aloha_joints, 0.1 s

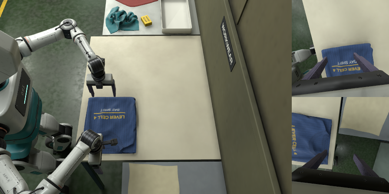R joints 100 55 -98 106 -85 88 57, 448 -261 130, 1 0 -100, -10 -100 0, 110. L joints 87 32 -88 99 88 -91 -29, 463 124 101, 0 0 -100, 100 -10 0, 110. Torso joints 342. Base. Camera 620 -653 1310, 5 52 -85, 99 -10 0
[1.523, 0.563, -1.529, 1.719, 1.529, -1.594, -0.512, 0.86, 1.737, 0.956, -1.710, 1.857, -1.484, 1.535, 0.989, 0.86, 0.342, 0.000, 0.000, 0.000]

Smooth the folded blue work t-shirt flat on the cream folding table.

[1.521, 0.576, -1.525, 1.752, 1.534, -1.600, -0.493, 0.86, 1.742, 0.983, -1.707, 1.891, -1.478, 1.547, 0.996, 0.86, 0.342, 0.000, 0.000, 0.000]
